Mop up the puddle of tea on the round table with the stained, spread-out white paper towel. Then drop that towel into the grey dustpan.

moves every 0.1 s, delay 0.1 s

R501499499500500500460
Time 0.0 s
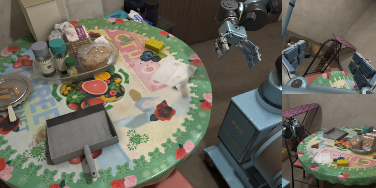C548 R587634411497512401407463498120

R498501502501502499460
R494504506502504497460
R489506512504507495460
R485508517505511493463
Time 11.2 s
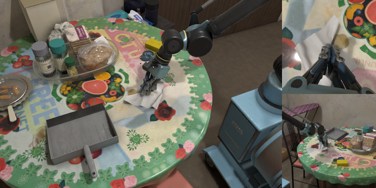C548 R508699437461590481456500590002

R485502524
R476502526
R468502520
R464502510
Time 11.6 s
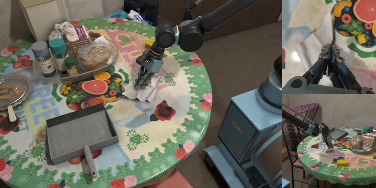C548 R501699446462590481456501590002

R462502498
R464502488
R469502477
R476502469
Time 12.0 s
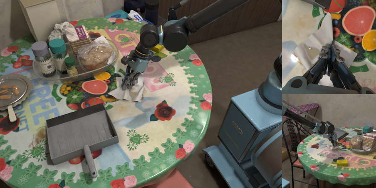C548 R486699444462591481456500590002

R487502462
R497502460
R510502462
R520502466
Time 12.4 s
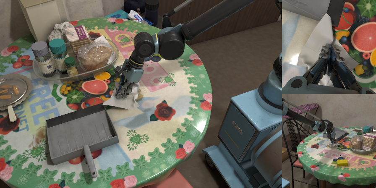C548 R483699429462591482456499590002

R529502474
R535502483
R538502495
R537501506
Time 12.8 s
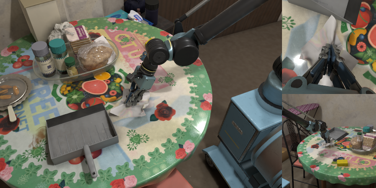C548 R497699421461590481456499590002

R533501517
R527501526
R517501533
R507501536
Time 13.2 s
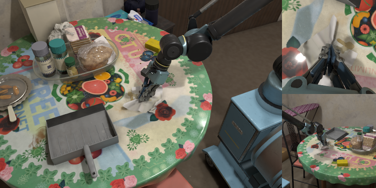C548 R508699429461590481456500590002

R495501536
R486502535
R476502529
R468501521
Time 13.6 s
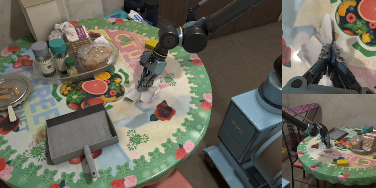C548 R503699445462590480456501590002

R463502509
R461502499
R463502488
R467502478
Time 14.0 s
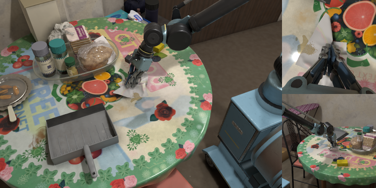C548 R490699447462591481456500590002

R476502469
R485502463
R496502461
R506502460
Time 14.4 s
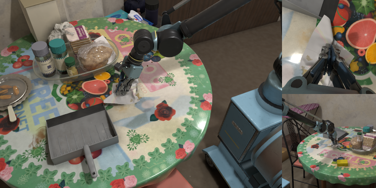C548 R482699432462591482456499590002

R517502464
R526502471
R533502480
R538501489
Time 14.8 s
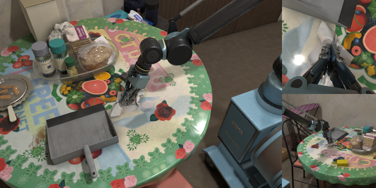C548 R490699421461590482456499590002

R538501502
R536502512
R530501522
R523501529
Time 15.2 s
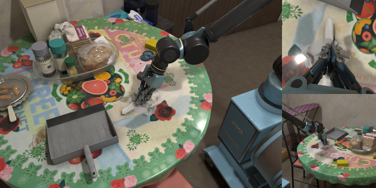C548 R505699424461590481456500590002

R513501535
R503501538
R491501536
R482501533
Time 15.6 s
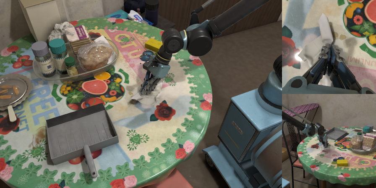C548 R508699440462590480456501590002

R473502526
R466502518
R462502508
R461502497
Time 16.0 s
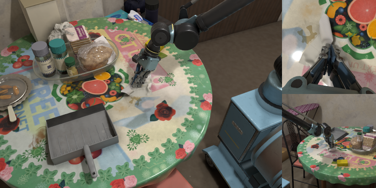C548 R497699448462591481456501590002

R464502485
R468502477
R476502469
R485502463
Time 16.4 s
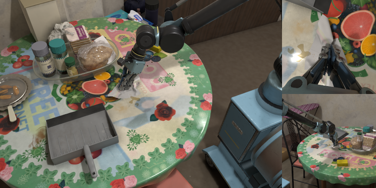C548 R483699442462591482456500590002

R496502460
R506502460
R517502464
R526502470
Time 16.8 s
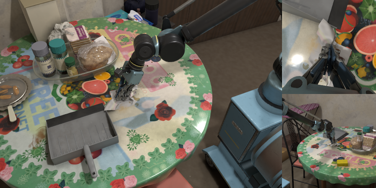C548 R483699426461590482456499590002

R533502478
R537501487
R538501499
R537502509
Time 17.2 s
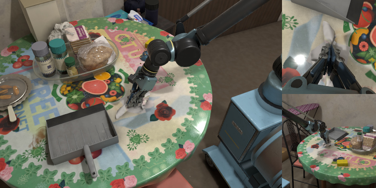C548 R499699420461590481456500590002

R532501520
R526501528
R516501534
R507501537
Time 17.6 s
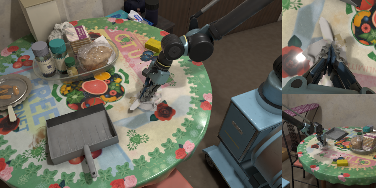C548 R509699429461590480456500590002

R496501537
R487501535
R477501530
R470502523
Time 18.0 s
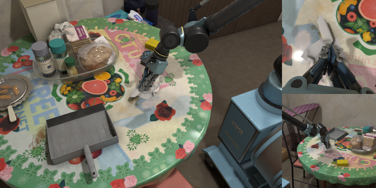C548 R505699445462590480456501590002

R469502514
R472501507
R482502501
hold
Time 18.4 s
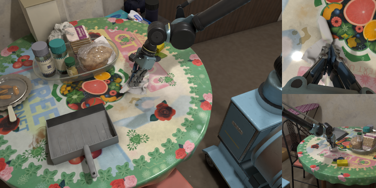C548 R494699449462591481456500590002

R498502499
hold
hold
hold
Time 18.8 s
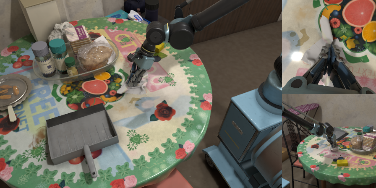C548 R494699449462591481456500590002

R507501497
R516501495500500501500
R524501488
R527500481
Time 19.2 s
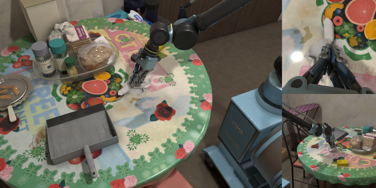C548 R500699447461590481456500590002

R524501474
R518501470
R510500466
R501500465499500500500
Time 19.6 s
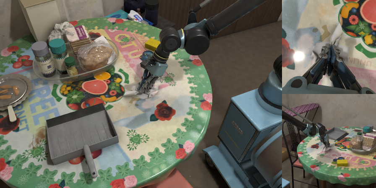C548 R507699438461590482456499590002

R491501466
R483501470
R475501476
R470501484
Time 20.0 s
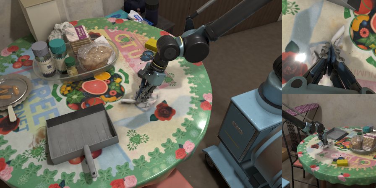C548 R503699425461590481456500590002

R466501494
R466501503
R469501514
R474501522
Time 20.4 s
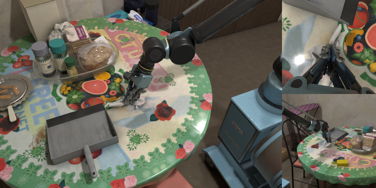C548 R488699424462590481456501590002

R483501529
R492501533
R503501533
R512501531
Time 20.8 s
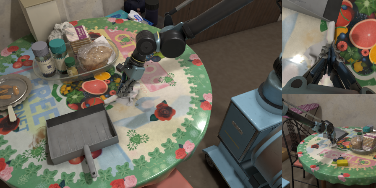C548 R483699435461590480456501590002

R522501525
R529501517
R532501507
R533501497
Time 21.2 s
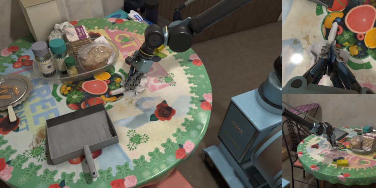C548 R493698445460590480456500590002

R530501485
R524501476
R515501469
R505501466
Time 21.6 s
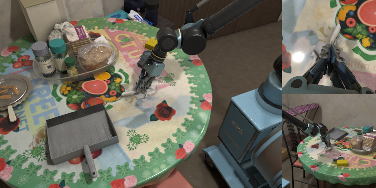C548 R505699436461590481456500590002

R493501467
R483501471
R474501479
R468501489
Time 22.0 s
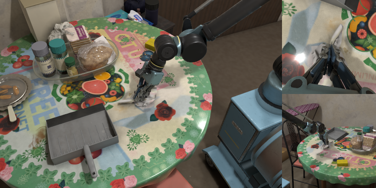C548 R501699426461590481456500590002

R467501501
R470501512
R477501523
R486501530
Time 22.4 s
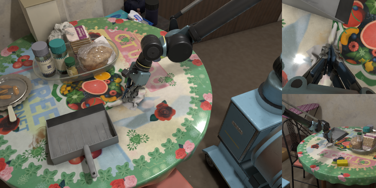C548 R488699427462590481456501590002

R498501532
R510501531
R521501525
R528501515
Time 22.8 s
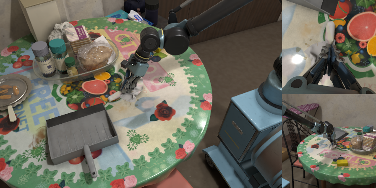C548 R488699440461590480456501590002

R532501503
R531501491
R525501479
R516501471
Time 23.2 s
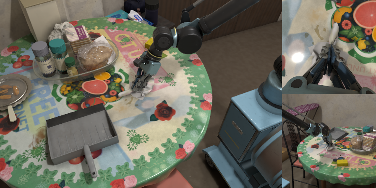C548 R501699440460590481456500590002

R503501467
R492501468
R480501475
R472501484
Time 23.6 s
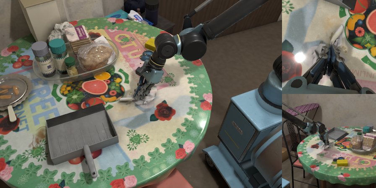C548 R501699428461590481456500590002

R469501497
R470501508
R476501519
R485501527
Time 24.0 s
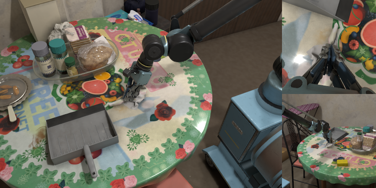C548 R489699428462590481456501590002

R498501529
R509501529
R519501523
R526501514
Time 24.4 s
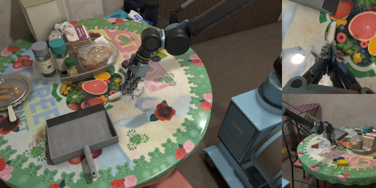C548 R489699440461590480456501590002

R529501502
R528501491
R522501480
R513501473
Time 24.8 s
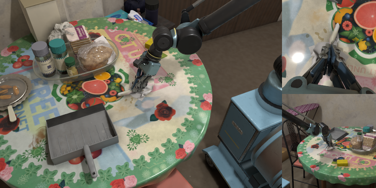C548 R501699439460590481456500590002

R502501471
R493499473
R491489481
R493478489
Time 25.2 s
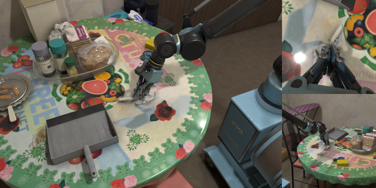C548 R501698428461590481456500590002

R495468494
R493464493
R488461490
R483460487
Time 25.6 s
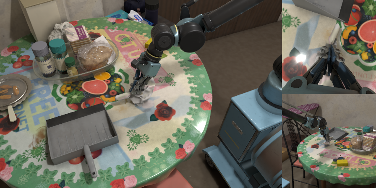C548 R497682425461590481456500590002

R476463484
R470469482
R465477480
R463482479
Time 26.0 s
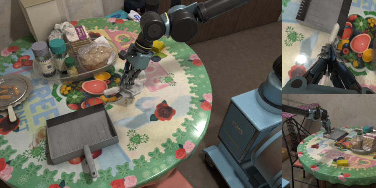C548 R487670419462590481456500590002

R464487479
R469490482
R476493486
R483495490
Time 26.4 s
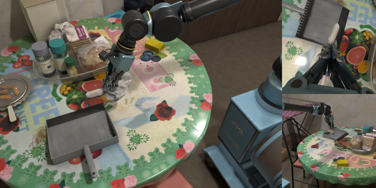C548 R472665411462590481456500590002

R491497494
hold
hold
hold
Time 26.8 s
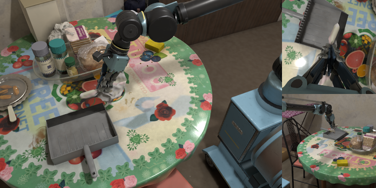C548 R469664409461590481456500590002

hold
R510501501
R521503504501500500500
R535506507
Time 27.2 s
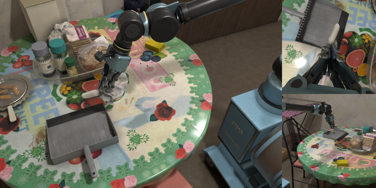C548 R472664410461590481456500590002

R545510509
R547517509
R542525508
R532535506
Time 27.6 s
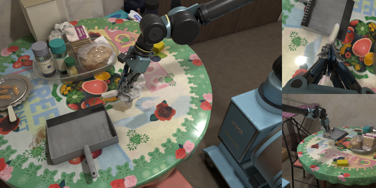C548 R490671414460590481456499590002

R523542504
R513542502
R506538501
R502531500
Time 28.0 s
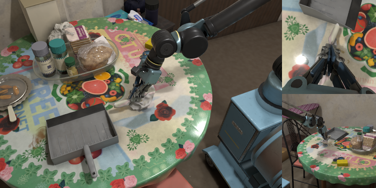C548 R498688416460590481456500590002

R500524499
R500516499
R502511500
R508506504
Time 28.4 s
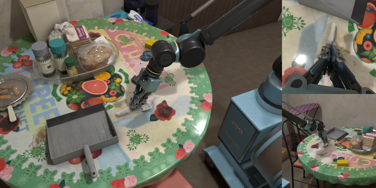C548 R498698416461590481456500590002

R514502510
R517502519
R515502527500500499500
R507502532
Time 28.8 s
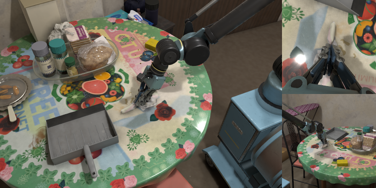C548 R504698424461590481456500590002

R497502533
R486502530
R477502525
R470502515
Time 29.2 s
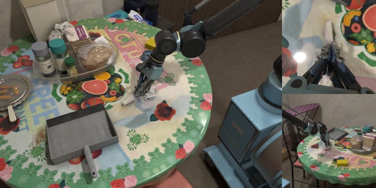C548 R501698435462590481456501590002

R466502505
R466502493
R470502483
R478502473
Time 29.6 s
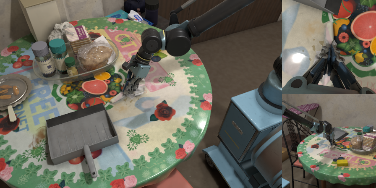C548 R488698436462591482456500590002

R487502467
R499502464
R510502466
R521502472
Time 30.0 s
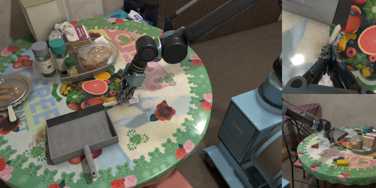C548 R485698423461591482456499590002

R528502481
R533502493
R533502504
R528502516
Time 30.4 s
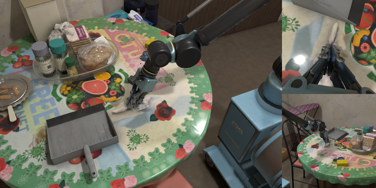C548 R498698418461590481456499590002

R521502526
R508502531
R497502533
R484502528
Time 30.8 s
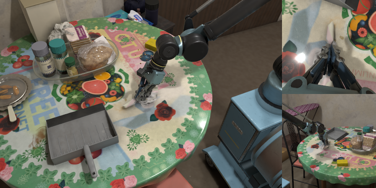C548 R503698429461590481456500590002

R475502521
R468502509
R467502497
R471502484
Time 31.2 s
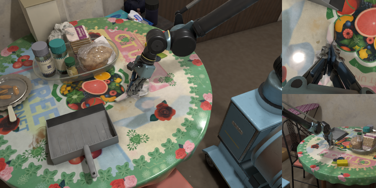C548 R492698436462591481456500590002

R478502474
R490502467
R502502467
R515502471
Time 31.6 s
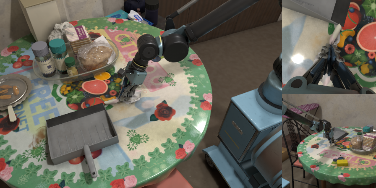C548 R486698426462591482456499590002

R524502479
R529502490
R529502502
R525502514
